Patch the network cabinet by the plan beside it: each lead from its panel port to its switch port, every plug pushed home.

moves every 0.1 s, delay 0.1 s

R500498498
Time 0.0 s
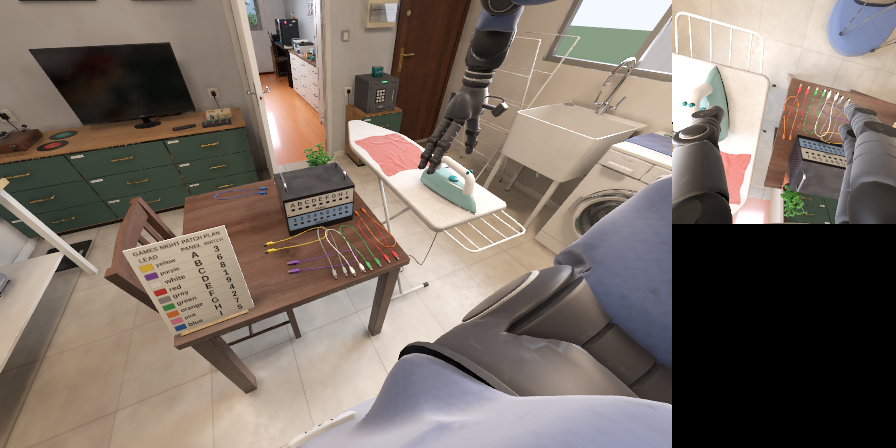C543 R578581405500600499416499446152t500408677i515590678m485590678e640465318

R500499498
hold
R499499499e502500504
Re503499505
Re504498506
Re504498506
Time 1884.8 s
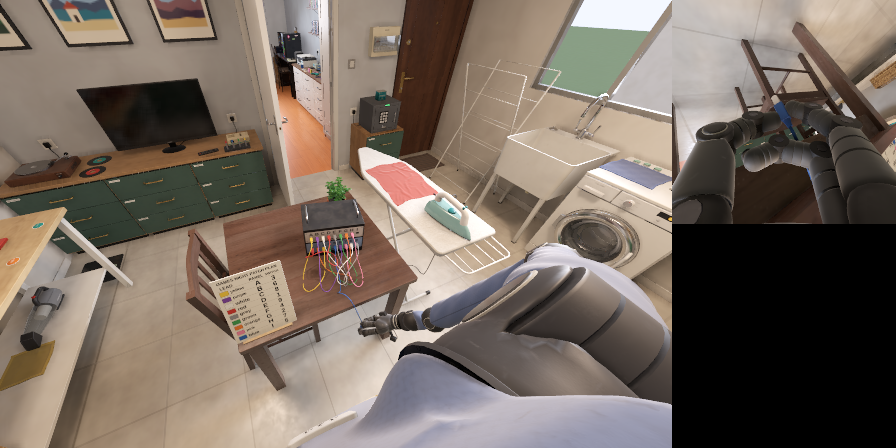C543 R529776372426565519443456431000t500486668i515510675m485475619e641619345

R516463502506491499500
R516463502507492499500
R516463504508492498500
R515464506511492498500
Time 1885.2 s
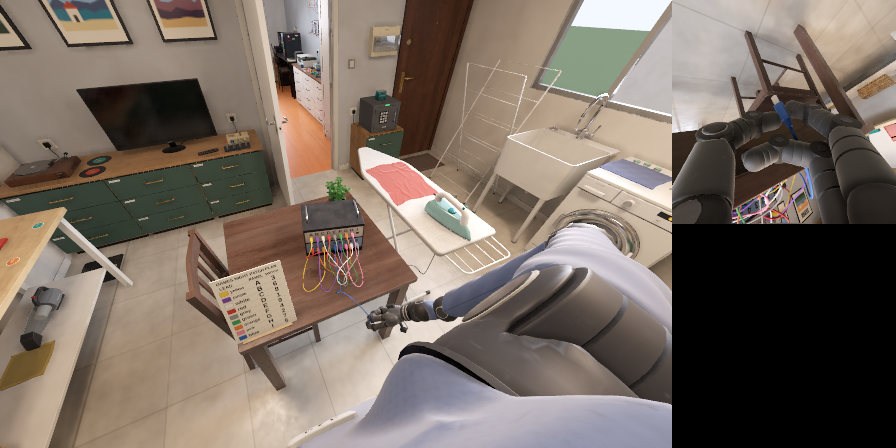C543 R537761373426565517450465421000t500486668i515510675m485475619e648603347

R514465507513492499500
R514465507513492499500
R514464509514492499500
R513464510514492499500
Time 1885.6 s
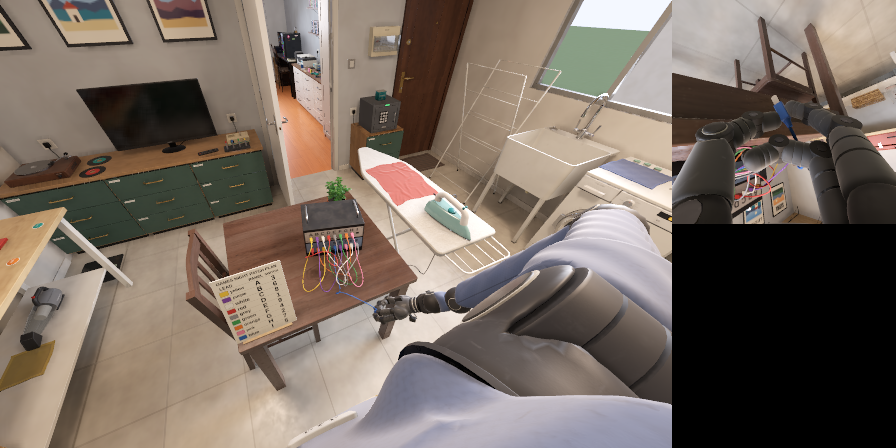C543 R543746377426564520459481411000t500486668i515510675m485475619e653590347

R512465511515492500500
R511467513516492500500
R510469515517493501500
R509470518518494502500
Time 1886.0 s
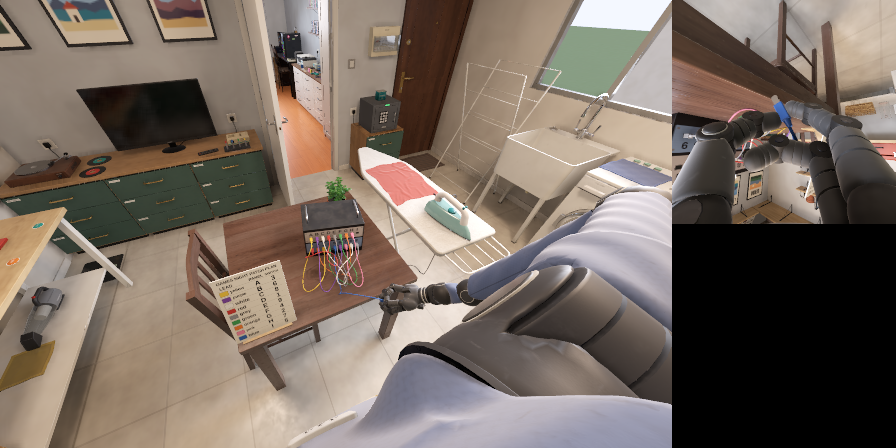C543 R548732382424560526470503405000t500486668i515510675m485475619e656579346

R508472519519494502500
R508472521519493502500
R507473523519493502500
R505475525519494503500
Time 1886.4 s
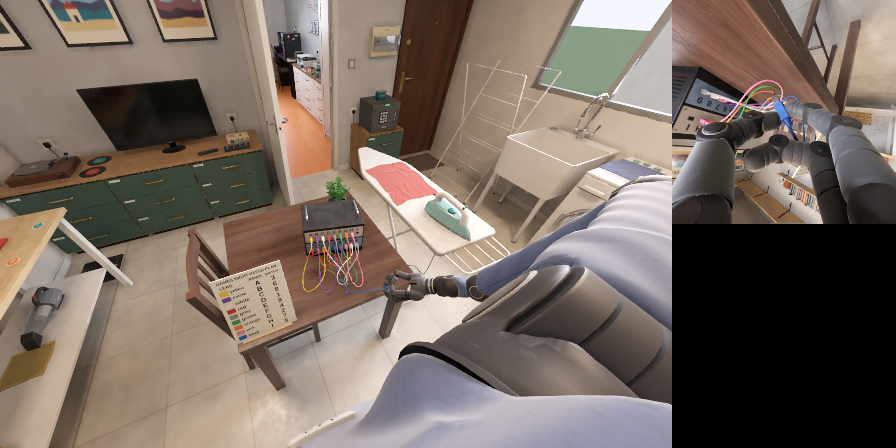C543 R551720391420550532479528406000t500486668i515510675m485475619e658574345

R502477526519495503500
R500480529519498503500
R497482531519500503500
R495485532519500504500
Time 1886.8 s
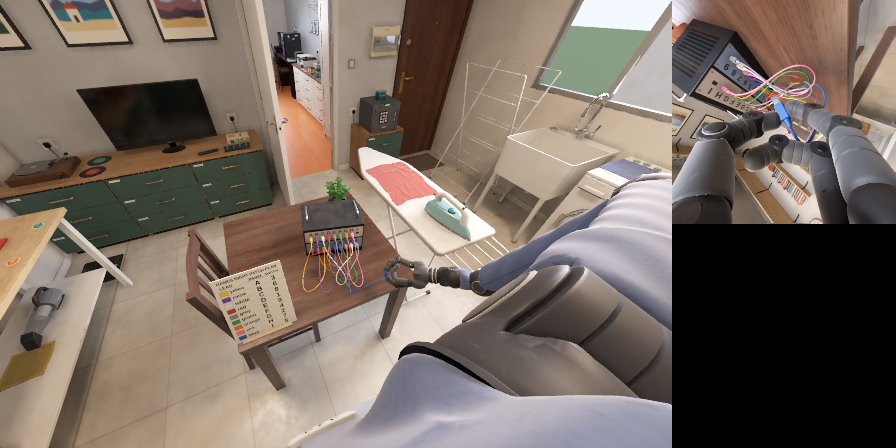C543 R552711404416537540483552416000t500486668i515510676m485475619e657576346

R493486532518500504500
R489489532518501504500e488530506
R484492530517501504500
R477496528514501504500
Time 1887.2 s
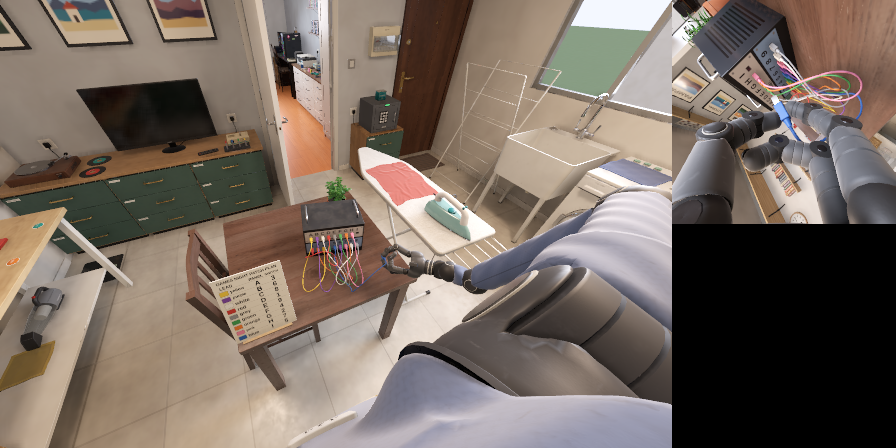C543 R548706418414522547481571432000t500486668i515510676m485475619e653587348

R472499525510501503500
R469502523508502503500
R469505521508502502500
R471507524505501502500
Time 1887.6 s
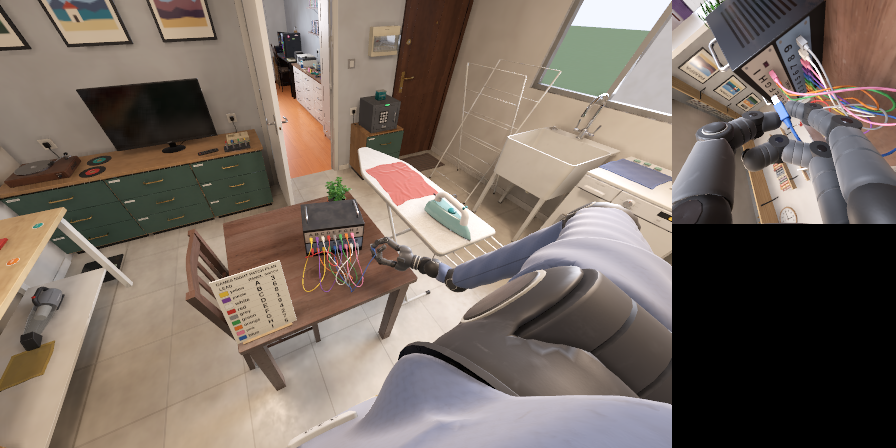C543 R537707429414510550476579443000t500486668i515510676m485475619e646601350

R476507527
R482506527
R486503525
R491502516
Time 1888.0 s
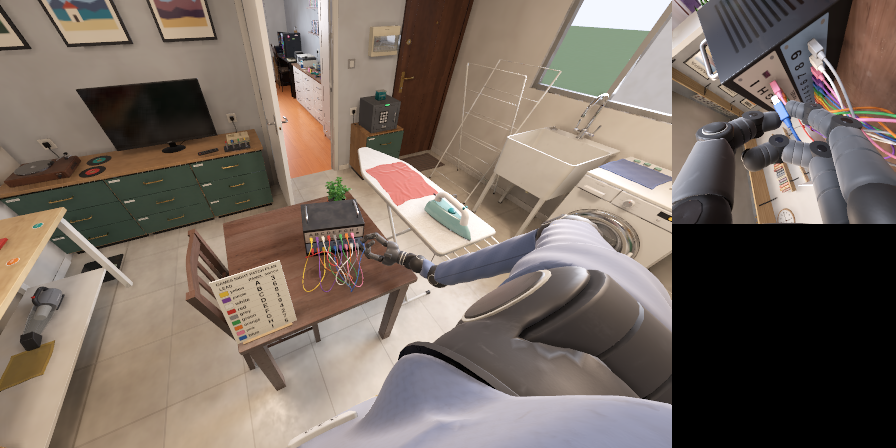C543 R527710441414507550475580446000t500486668i515510676m485475619e639610353

R495500509
R498499503
R498498501
hold
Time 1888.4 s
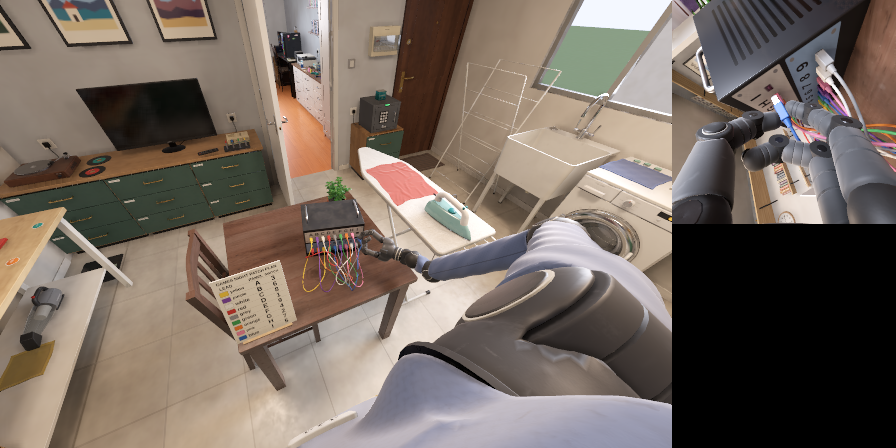C543 R525711445414508551475580446000t500486668i515510676m485475619e638611353

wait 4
R500498498
hold
R500498498
hold
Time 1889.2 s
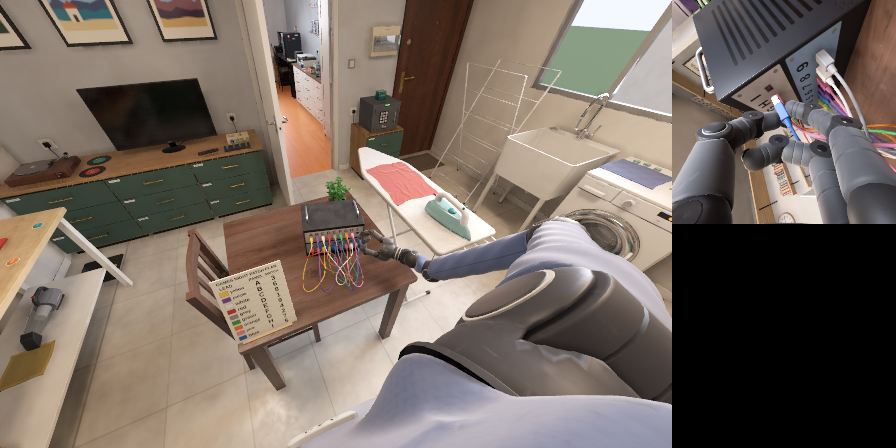C543 R525711445414508551475580446000t500486668i515510676m485475619e638611353

hold
R499498501501501499500
R499498502501503499500
R499498503500504499500
R500498503500503499500
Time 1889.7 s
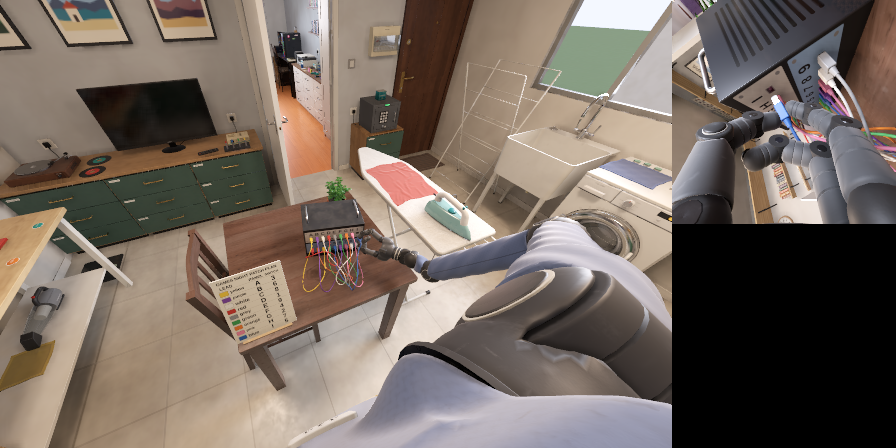C543 R525711446416508554474581447000t500486668i515510676m485475619e638611353

R500497503501503499500
R500498502501503499500
R499498501
R499498501500501499500
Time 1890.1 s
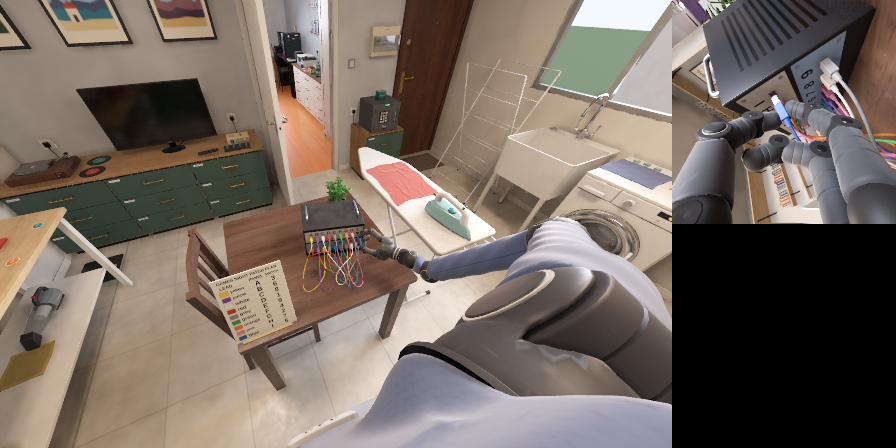C543 R525711447418509556474582449000t500486668i515510676m485475619e638611353

hold
hold
hold
R499498499
R498499500
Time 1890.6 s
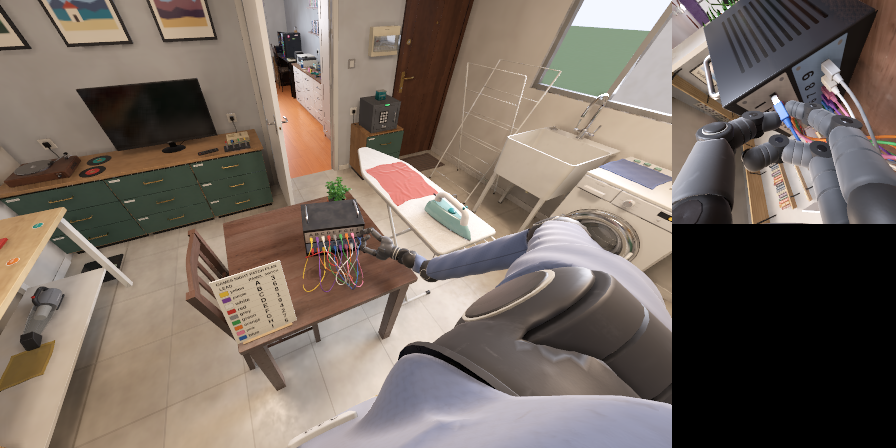C543 R525711448418510557474582449000t500486668i515510676m485475619e638610353

hold
R499498500e496503503
R500498501e496502503
R500498501
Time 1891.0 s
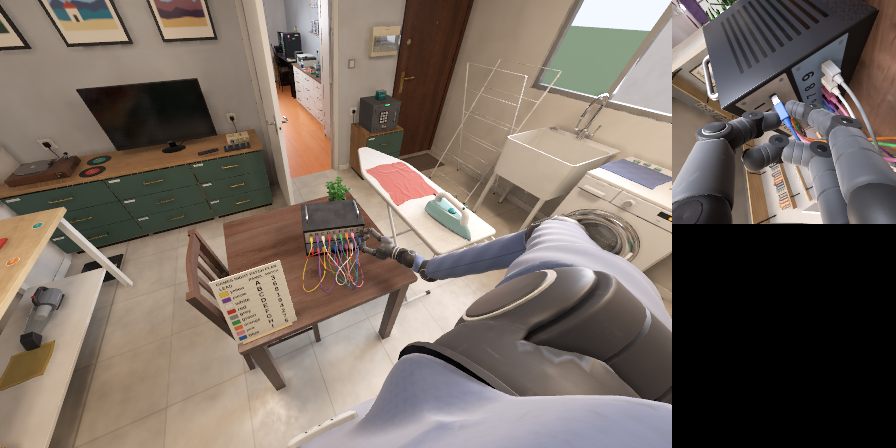C543 R525711449418510557474582449000t500486668i515510676m485475619e637610354

R499498500
R499497500
hold
R500498500
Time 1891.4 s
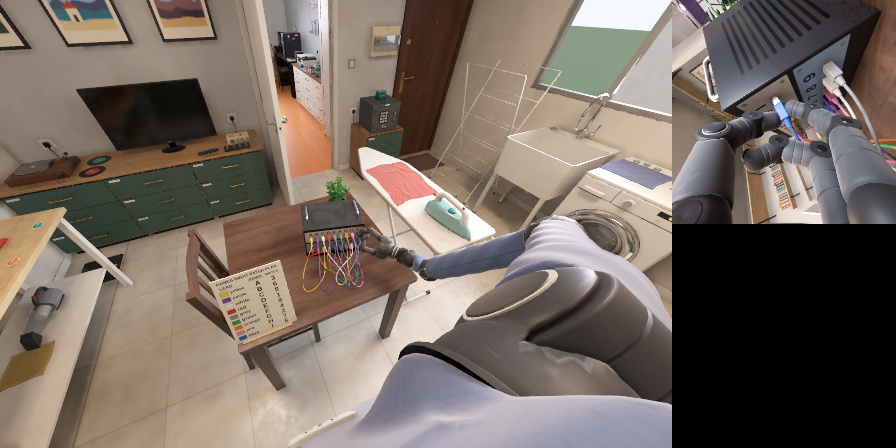C543 R524711449418510557474582449000t500486668i515510676m485475619e637611354

hold
hold
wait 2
R499498500
R499498500501502498500
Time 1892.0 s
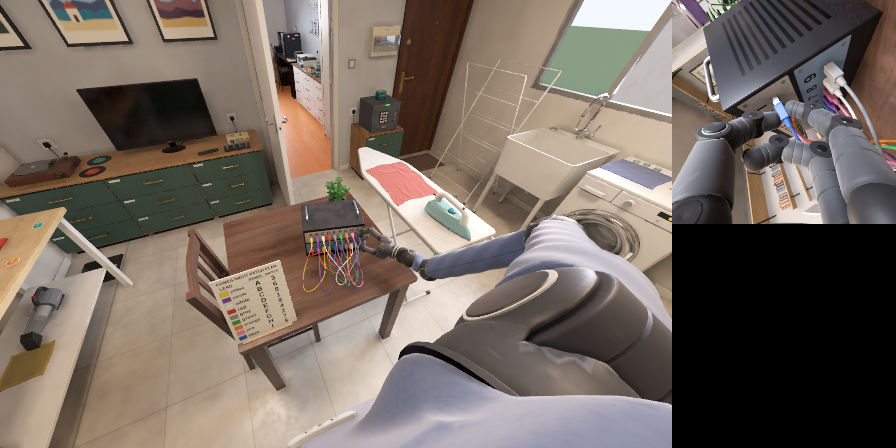C543 R524711449418510557474582449000t500486668i515510676m485475619e637611355

R499498500501503497500
R500497500499499497500
R501497500497495499500
R502499501499495504500
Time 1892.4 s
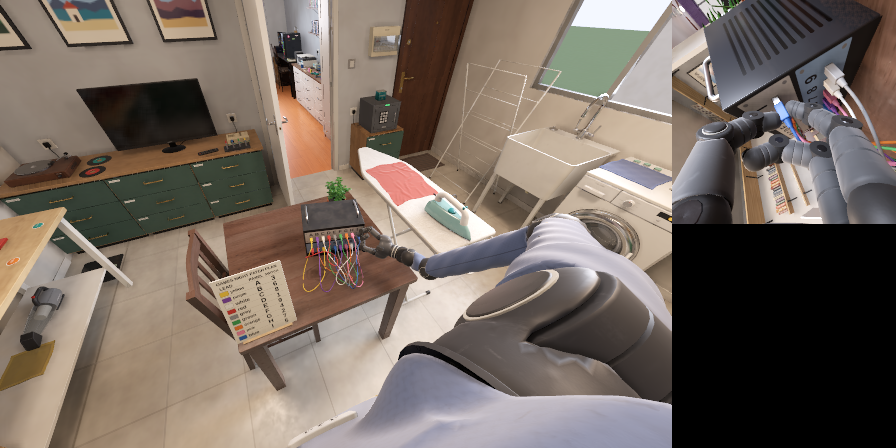C543 R525711450418513556477582447000t500486668i515511676m485475619e638608355

R501500500502498507500
R498500499502503505500
R497499499500507501500t500502499
R498497500498504497500t500504497
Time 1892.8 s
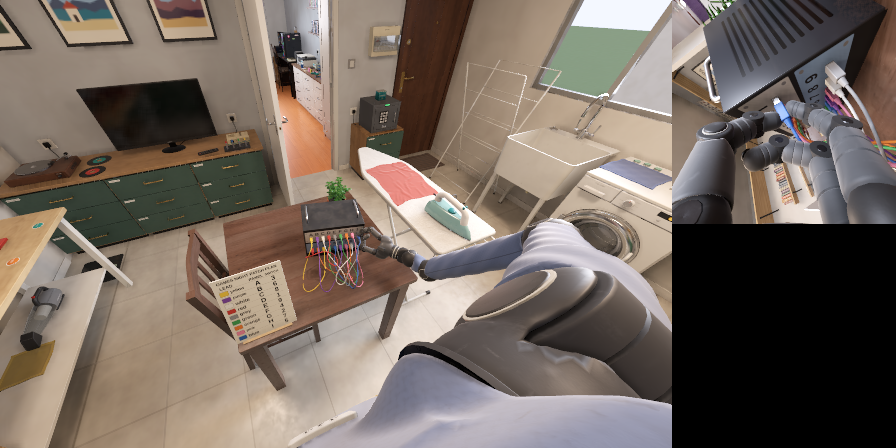C543 R524711450419507558471581449000t500486668i515511676m485475619e636613354

R500497501498499494500t500504496
R501497502500496497500
R501498501501496501500t500508495
R499499500501499502500t500510494
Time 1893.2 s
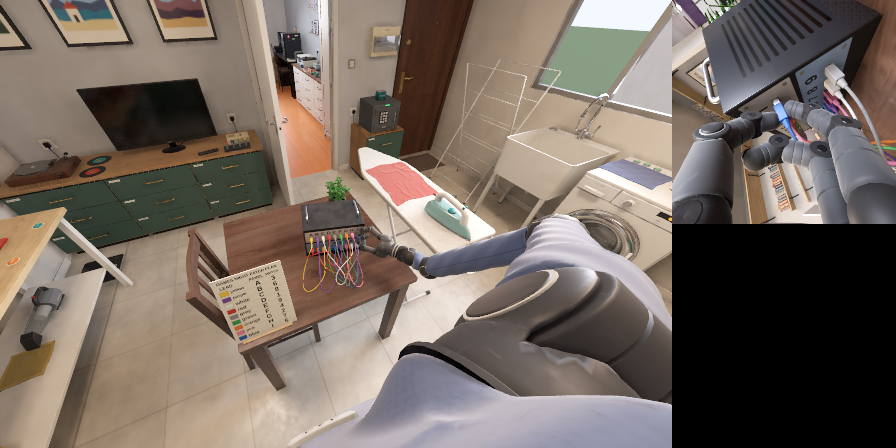C543 R525711450417511555475581447000t500484667i515509675m485475619e637610355

R499498500500502501500
R498498500500502500500
R499498501501501500500
hold
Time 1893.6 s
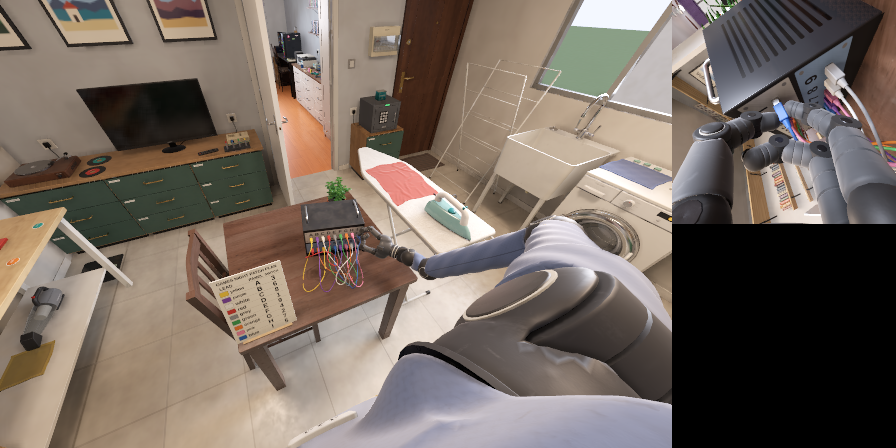C543 R524711450418510557474581448000t500485667i515509675m485475619e637611355

Rt500506500
Rt500510498
Rt500513496
Rt500517492
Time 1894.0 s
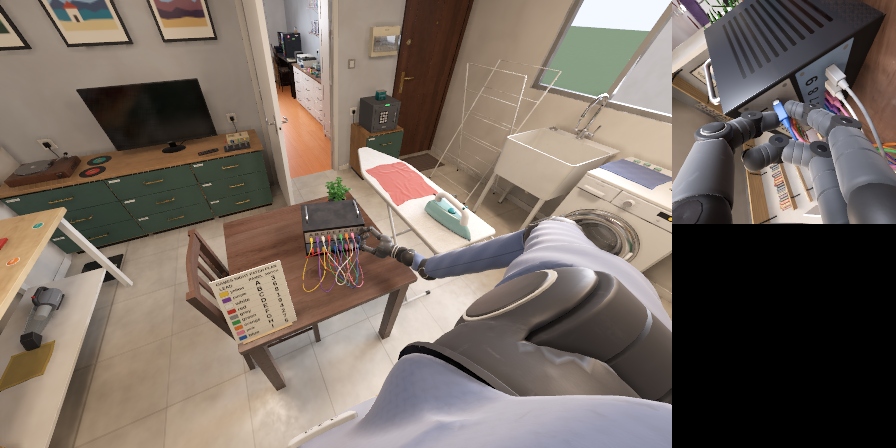C543 R524711451418509557474582449000t500485669i515509675m485475619e637611354

hold
Rt500515493
hold
R499499498
hold
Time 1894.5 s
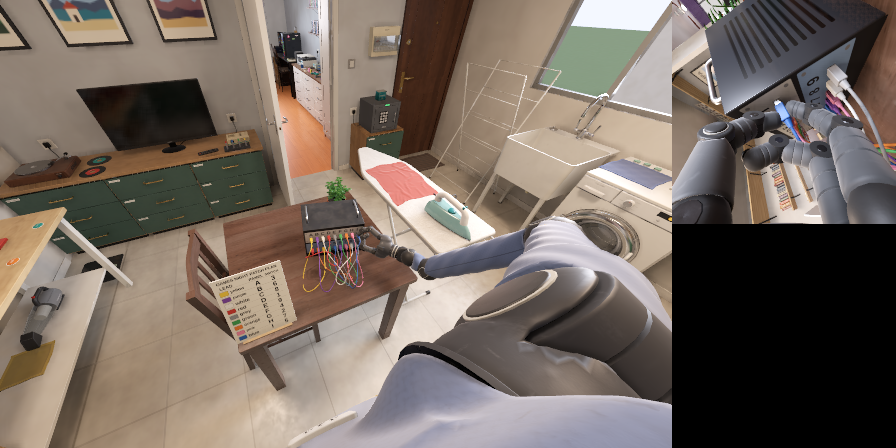C543 R524711451418509557474582449000t500487669i515511676m485475619e637611354

hold
hold
Rt500485502i500510500
Rt500489499i500511501
Ri500512501
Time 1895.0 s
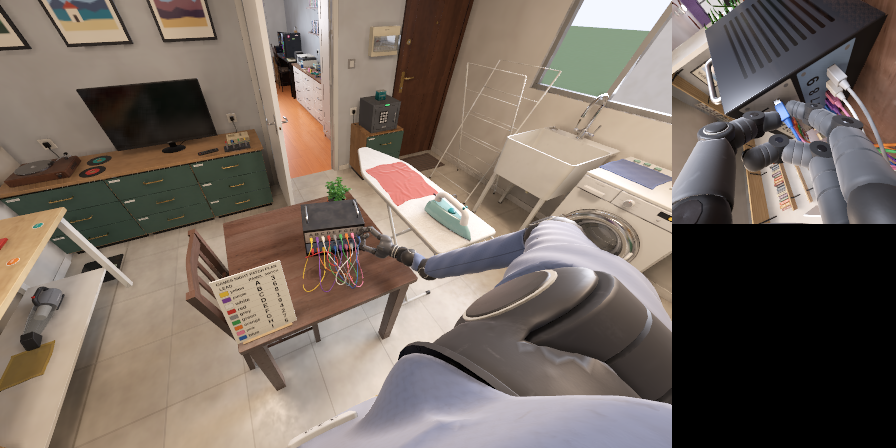C543 R524711451418509557474582449000t500483669i515513675m485475619e637611354

Rt500494498i500508502
Rt500499500i500501502
Rt500502501i500497502
Ri500496501
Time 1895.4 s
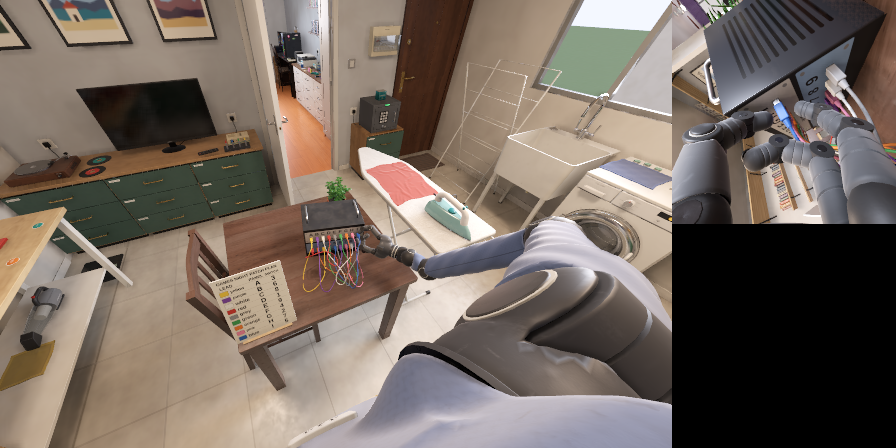C543 R524711450418510557474582449001t500475668i515523678m485475619e637611354

hold
hold
R501498499i500499500
R502498499
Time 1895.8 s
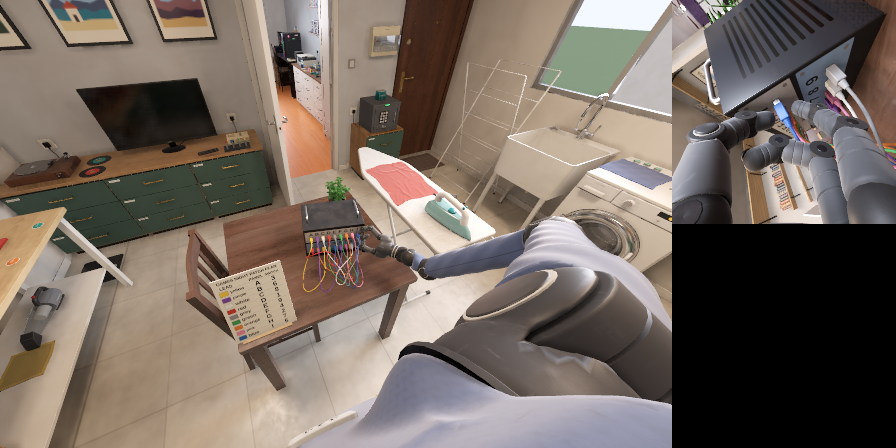C543 R525711450418510557474582449000t500478669i515519678m485475619e637611354

R502498498
hold
hold
hold
R511497496499500501500
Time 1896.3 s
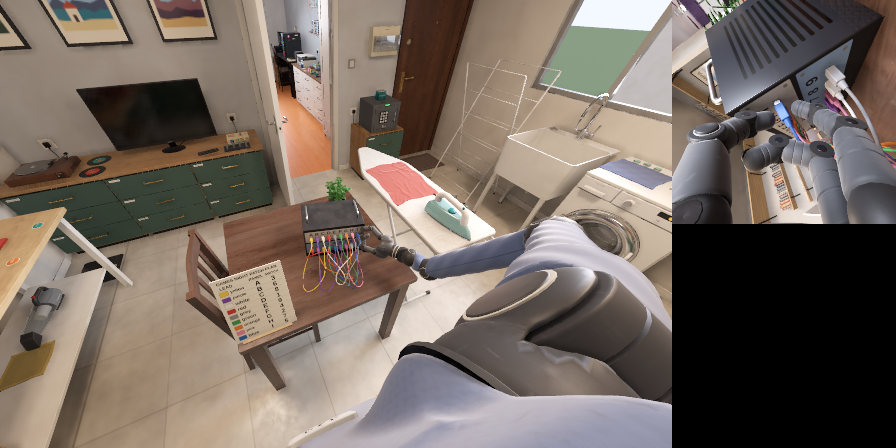C543 R525711450418510557474582449000t500478669i515519678m485475619e637611354

R522496492495501503500
R523495490481503511500
R516495488467506520500
R511494488460508524500e512488494
